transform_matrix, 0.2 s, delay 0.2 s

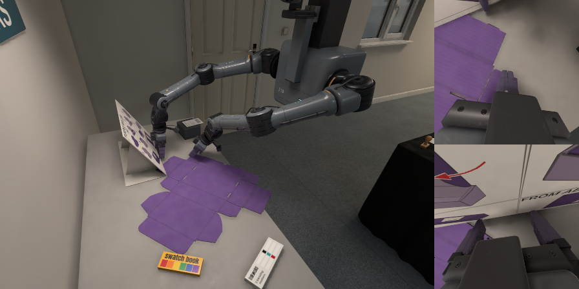R 638 -343 29, 12 0 -99, -4 -100 0, 94. L 485 -251 20, 46 -37 -81, -65 -76 -2, 0. Base. Camera 825 725 760, -38 -75 -55, -90 44 2
right matrix: 0.993 -0.037 0.116 0.638 -0.037 -0.999 -0.005 -0.343 0.116 0.000 -0.993 0.029; gripper: 0.094
left matrix: 0.607 -0.646 0.463 0.485 -0.529 -0.763 -0.370 -0.251 0.593 -0.020 -0.805 0.020; gripper: 0.000
base: 0.000 0.000 0.000

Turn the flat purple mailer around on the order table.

right matrix: 0.992 -0.034 0.124 0.632 -0.033 -0.999 -0.014 -0.308 0.124 0.010 -0.992 0.026
left matrix: 0.625 -0.654 0.427 0.472 -0.549 -0.757 -0.355 -0.244 0.555 -0.013 -0.832 0.002; gripper: 0.005
